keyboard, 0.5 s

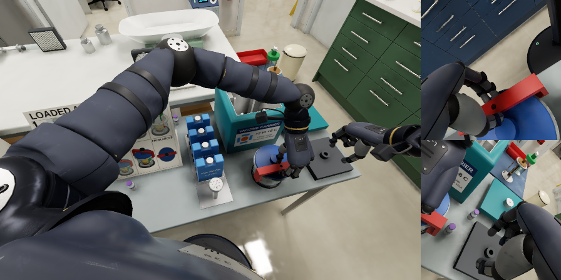R 377 449 271, 0 100 0, -24 0 97, 23, tips 15 20 124, 16 73 126, 7 43 74, -10 40 66, -22 39 60. L 226 514 255, -3 100 8, -24 -9 97, 19, tips 15 -29 125, 24 -63 125, 6 -63 125, -10 -43 56, -22 -42 51. Base. Camera 652, 0 82 57, 100 0 0

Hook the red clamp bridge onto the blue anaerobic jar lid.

R> x1 L> a2 r2 w13 x15
